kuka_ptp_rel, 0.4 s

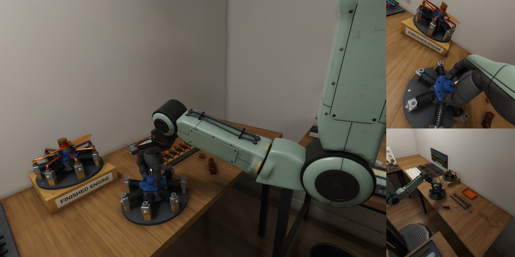R joints -13 -7 113 -15 -72 26, 525 70 89, 0 1 -100, 98 -21 0, 45, tips 20 24 149, 31 87 150, 8 88 150, -13 50 71. Torso joints 734. Base. Camera 52 380 475, 62 -68 -38, -75 -66 -5

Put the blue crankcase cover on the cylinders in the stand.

PTP_REL {A1 0.23, A2 0.16, A3 1.56, A4 0.26, A5 -1.59, A6 -0.68}
GRIP(47.8)
SET_thumb({thumb_x -0.1, thumb_y 1.7, thumb_z 0.0})
SET_ring({ring_x 0.1, ring_y -1.1, ring_z 4.4})
